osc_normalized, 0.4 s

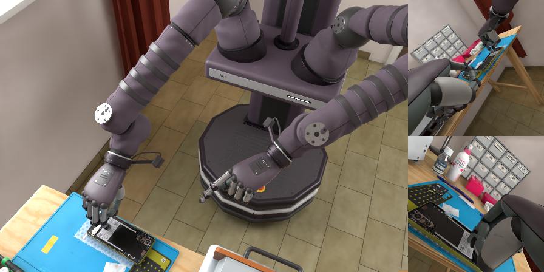R 799 -196 30, 38 1 -93, 93 2 38, 0, tips 22 47 89, 16 43 141, 6 35 80, -9 32 71, -22 32 63. L 624 54 70, 27 -21 -94, -75 57 -34, 0, tips 34 -89 105, 29 -118 140, 5 -32 67, -8 -29 61, -21 -30 56. Camera 1050 174 839, -58 -26 -77, -42 91 0

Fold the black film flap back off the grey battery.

[0.002, 0.029, -0.019, 0.000, 0.000, 0.000, 1.00, 0.000, 0.000, 0.000, 0.000, 0.000, 0.000, 0.000, 0.000, 0.000, 0.000, 0.000, 0.000, 0.000, 0.000, 0.000, 0.000, 0.000, 0.000, 0.000, 0.000, 0.000, 1.00, 0.000, 0.000, 0.000, 0.000, 0.000, 0.000, 0.000, 0.000, 0.000, 0.000, 0.000, 0.000, 0.000, 0.000, 0.000]
